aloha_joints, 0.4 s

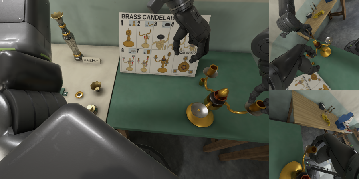R joints 117 20 -121 98 103 -102 166, 435 -169 219, -2 2 -100, -14 -99 -2, 26, tips 14 26 124, 24 67 125, 6 67 126, -10 43 56, -22 42 51. L joints 123 43 -117 104 136 -51 -45, 426 100 293, 0 0 -100, -4 100 0, 36, tips 15 -21 124, 24 -73 126, 6 -72 125, -10 -40 66, -22 -39 59. Torso joints 293. Base. Head 35 57. Camera 69 41 608, 41 32 -85, 58 -82 -2
[2.146, 0.757, -2.042, 1.816, 2.369, -0.891, -0.786, 0.37, 0.015, -0.021, 0.124, 0.024, -0.073, 0.126, 0.006, -0.072, 0.125, -0.010, -0.040, 0.066, -0.022, -0.039, 0.059, 2.035, 0.350, -2.113, 1.716, 1.805, -1.772, 2.898, 0.27, 0.014, 0.026, 0.124, 0.024, 0.067, 0.125, 0.006, 0.067, 0.126, -0.010, 0.043, 0.056, -0.022, 0.042, 0.051, 0.293, 0.000, 0.000, 0.000, 0.616, 0.988]

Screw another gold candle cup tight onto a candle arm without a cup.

[2.143, 0.756, -2.044, 1.815, 2.368, -0.888, -0.787, 0.38, 0.015, -0.022, 0.124, 0.024, -0.073, 0.126, 0.006, -0.072, 0.125, -0.010, -0.040, 0.066, -0.022, -0.039, 0.059, 2.109, 0.490, -2.136, 2.042, 1.409, -1.563, 2.426, 0.27, 0.014, 0.027, 0.124, 0.024, 0.066, 0.125, 0.006, 0.066, 0.125, -0.010, 0.043, 0.055, -0.021, 0.041, 0.052, 0.294, 0.000, 0.000, 0.000, 0.616, 0.988]
